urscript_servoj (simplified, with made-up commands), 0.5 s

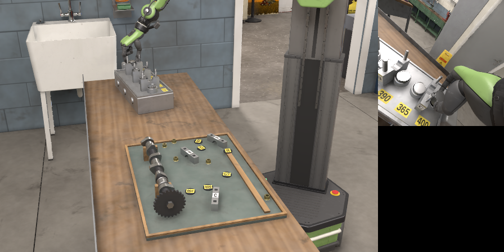R joints -65 98 60 6 135, 330 -728 980, -1 1 -100, 74 -68 -1, 16, tips 16 26 124, 15 68 125, 7 45 63, -10 43 56. Torso joints 841. Base. Camera 1990 235 1562, -83 -35 -43, -38 92 -1
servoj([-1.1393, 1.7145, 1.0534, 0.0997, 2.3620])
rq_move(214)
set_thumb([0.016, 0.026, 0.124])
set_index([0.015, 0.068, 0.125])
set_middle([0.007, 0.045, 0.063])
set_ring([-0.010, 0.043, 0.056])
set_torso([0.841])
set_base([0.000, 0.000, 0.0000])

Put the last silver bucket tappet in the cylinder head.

servoj([-1.1384, 1.7146, 1.0497, 0.1031, 2.3615])
rq_move(254)
set_thumb([0.017, 0.042, 0.119])
set_index([0.017, 0.052, 0.121])
set_torso([0.835])
set_base([0.000, 0.000, 0.0005])
